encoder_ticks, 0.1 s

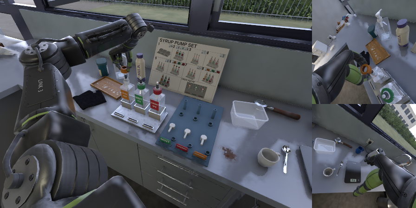R joints 99 23 -62 80 -119 99 -133, 585 -108 371, 0 0 -100, 100 0 0, 96, tips 15 -12 123, 21 106 124, 4 106 125, -13 107 122, -28 104 102. L joints 123 78 -116 82 57 -104 96, 403 642 238, 0 1 -100, 18 -98 -1, 29, tips 15 -26 124, 24 -69 125, 6 -69 125, -10 -43 56, -22 -42 51. Torso joints 449. Base. Head 48 41. Camera 80 66 577, 50 56 -66, 74 -67 0
3169,2311,1343,2953,696,3180,540,96,15,-12,123,21,106,124,4,106,125,-13,107,122,-28,104,102,3445,2940,734,2983,2702,868,3138,29,15,-26,124,24,-69,125,6,-69,125,-10,-43,56,-22,-42,51,449,0,0,2048,2595,2512

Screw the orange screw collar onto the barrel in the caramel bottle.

3169,2311,1343,2953,696,3180,540,96,15,-12,123,21,106,124,4,106,125,-13,107,122,-28,104,102,3432,2939,732,2978,2708,878,3141,13,18,-54,114,22,-55,121,6,-57,121,-10,-43,56,-21,-41,51,449,0,0,2048,2595,2512
